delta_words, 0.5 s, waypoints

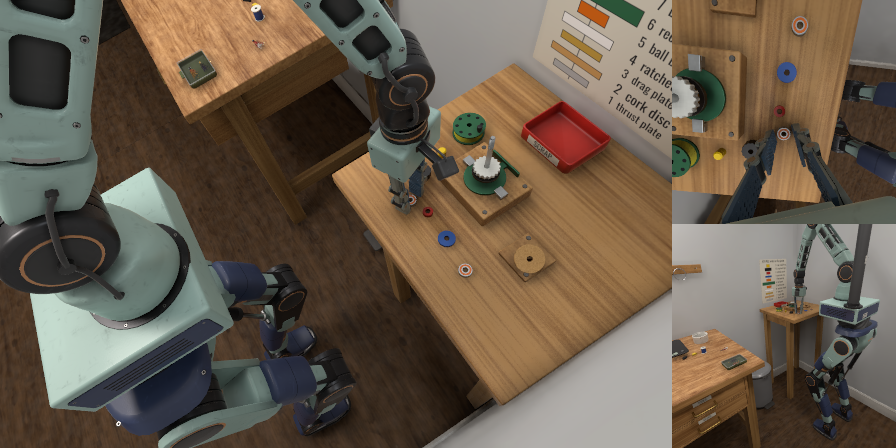R 3 637 376, 0 100 0, -62 0 -79, 30. Base. Camera 1479, -17 87 46, 98 19 0

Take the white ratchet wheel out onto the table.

R right 1 up 76 away 1 tipaway 0 B500500500
